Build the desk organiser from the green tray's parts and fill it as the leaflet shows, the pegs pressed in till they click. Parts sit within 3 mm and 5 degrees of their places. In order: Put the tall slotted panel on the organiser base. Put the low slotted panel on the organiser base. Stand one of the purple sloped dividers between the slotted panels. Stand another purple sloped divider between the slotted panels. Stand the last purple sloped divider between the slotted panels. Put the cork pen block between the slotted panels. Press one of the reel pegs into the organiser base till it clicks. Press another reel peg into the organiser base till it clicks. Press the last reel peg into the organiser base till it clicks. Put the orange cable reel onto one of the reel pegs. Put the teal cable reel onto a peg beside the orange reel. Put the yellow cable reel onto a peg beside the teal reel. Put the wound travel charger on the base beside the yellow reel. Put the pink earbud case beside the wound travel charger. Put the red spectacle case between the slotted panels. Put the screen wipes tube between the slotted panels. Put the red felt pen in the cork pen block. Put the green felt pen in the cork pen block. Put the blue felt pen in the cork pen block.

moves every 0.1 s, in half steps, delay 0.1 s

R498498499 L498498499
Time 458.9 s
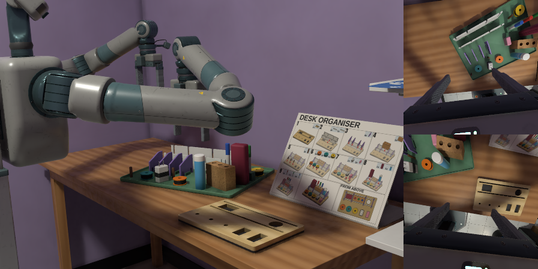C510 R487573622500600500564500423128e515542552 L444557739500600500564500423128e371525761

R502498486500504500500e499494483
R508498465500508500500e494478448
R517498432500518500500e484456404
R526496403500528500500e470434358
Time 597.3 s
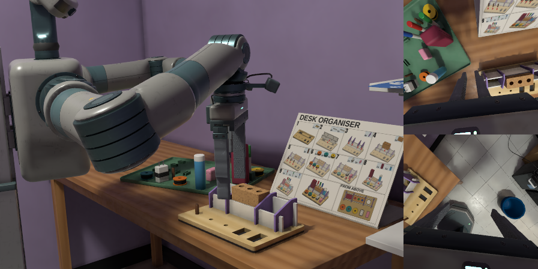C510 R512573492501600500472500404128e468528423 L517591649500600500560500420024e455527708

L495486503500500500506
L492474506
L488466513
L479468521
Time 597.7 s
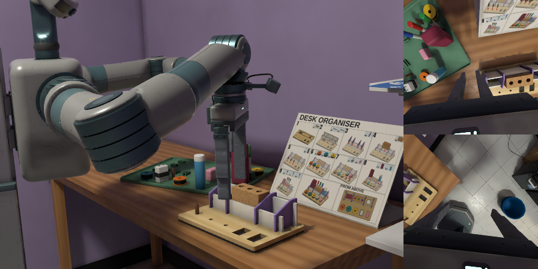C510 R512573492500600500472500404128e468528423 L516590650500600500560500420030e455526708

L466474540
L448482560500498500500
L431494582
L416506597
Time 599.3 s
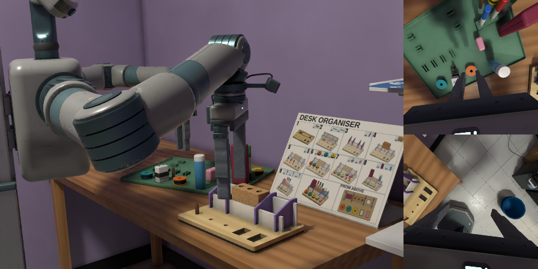C510 R512573492500600500472500404128e467528423 L475601701501600499564499423030e397533738

L448550560
L457550548
L469548535
L479546523
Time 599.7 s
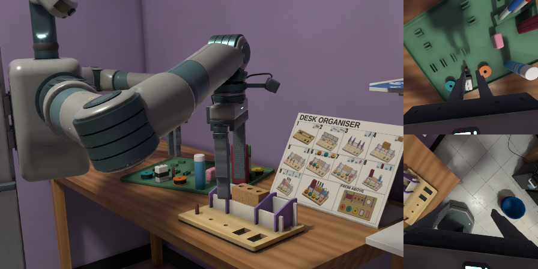C510 R512573492500600500472500404128e468528423 L466609712500600500564500423030e386535739

L488540513
L494530507
L495520503
L498510499
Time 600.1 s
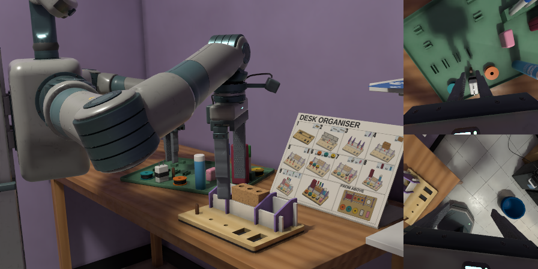C510 R512573492500600500472500404128e468528423 L464616714500600500564500423030e383538739

L498504499
hold
hold
hold
hold
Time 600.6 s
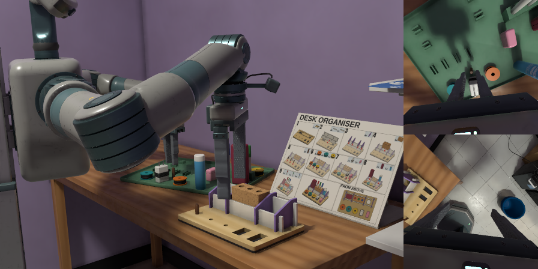C510 R512573492500600500472500404128e468528423 L464617715500600500564500423030e383538739

hold
L499500498
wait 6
L502518501
L504536501
L504552501
L502554501
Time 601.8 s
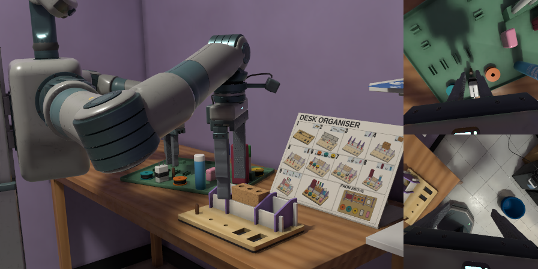C510 R512573492500600500472500404128e468528423 L464620714500600500564500423030e384539739

L500542500
Le506502500
hold
hold
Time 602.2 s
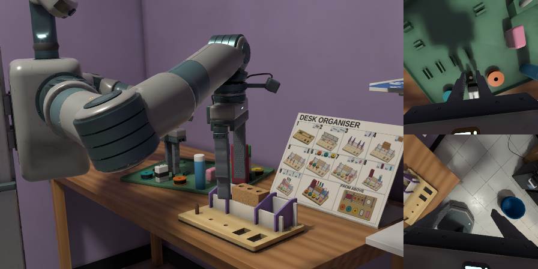C510 R512573492500600500472500404128e468528423 L464627715500600500564500423030e385541739

hold
hold
L498498499500500500470
hold
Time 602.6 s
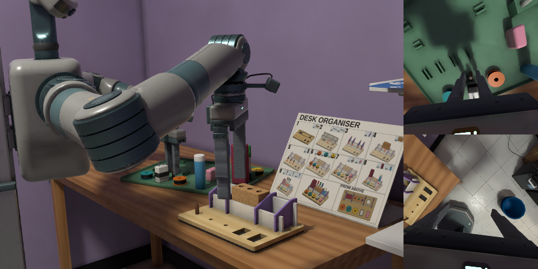C510 R512573492500600500472500404128e468528423 L464627715500600500564500423030e385541739

hold
hold
L500494500
L500474500
L501448498
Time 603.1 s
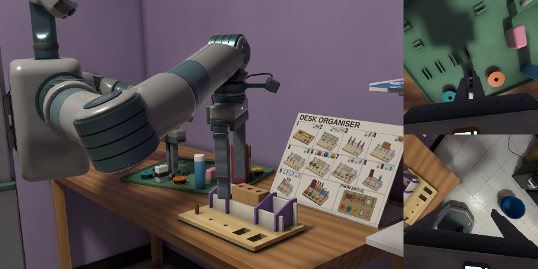C510 R512573492500600500472500404128e468528423 L464627714500600500564500423010e385541739

L501416490
L503396482
L506398471
L510414459
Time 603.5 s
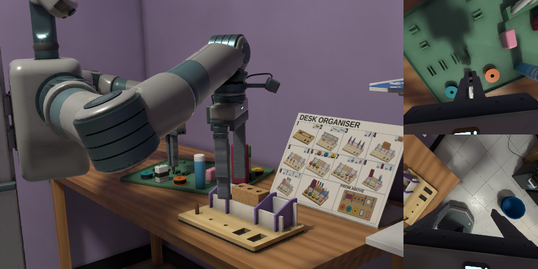C510 R512573492500600500472500404128e468528423 L465617714501600500564500423010e384538739

L516440438
L523460419
L530476394e584490491
L536482375
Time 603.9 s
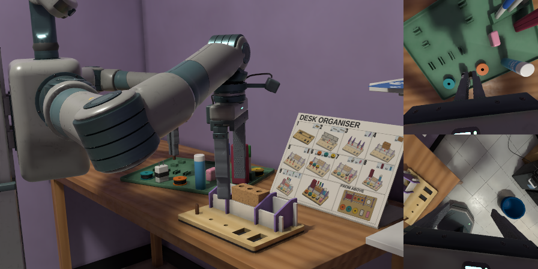C510 R512573492500600500472500404128e468528423 L467606706500600500564500424010e389535739

L540486362
L541490358
L541490356
L541490356e632498459
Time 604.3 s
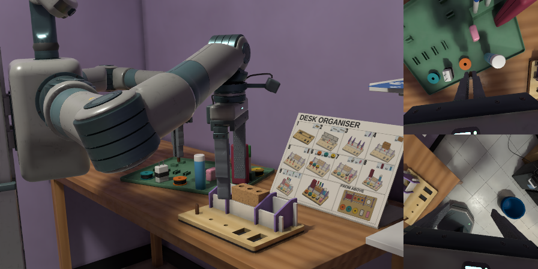C510 R512573492500600500472500404128e468528423 L473604686500600501564501423010e405534737

L542490354
L542490354
L542490354
L539492355
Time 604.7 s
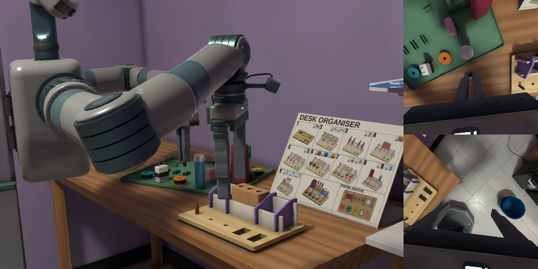C510 R512573492500600500472500404128e468529423 L479603664500600501564501424010e425534729

L539494355
L539496355
L542498354e622498402
L542500354498500499500
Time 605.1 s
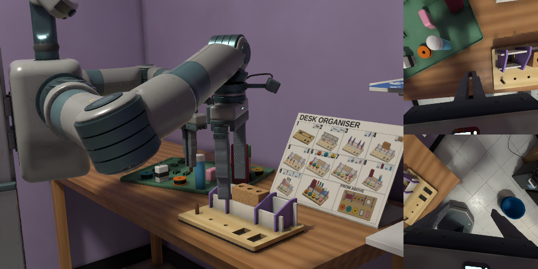C510 R512573492500600500472500404128e468529423 L485602642500600501564501423010e446534716

L541506356
L541510358
L537518363
L535524371
